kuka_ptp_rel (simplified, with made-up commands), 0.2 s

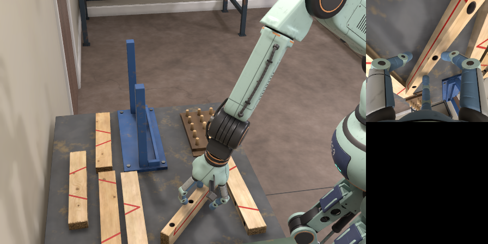R joints -27 40 102 -41 28 95, 483 191 59, 23 -16 -96, 81 -51 28, 68, tips 0 -42 147, 36 20 146, -38 18 147. Torso joints 270. Base. Camera 548 1065 876, -2 -83 -56, -100 2 1

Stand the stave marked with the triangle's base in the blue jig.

PTP_REL {A1 3.40, A2 0.14, A3 -4.00, A4 17.00, A5 3.01, A6 -19.25}
GRIP(67.2)
SET_index({index_x -0.2, index_y 1.1, index_z 0.5})
SET_middle({middle_x 0.9, middle_y 2.7, middle_z 0.0})
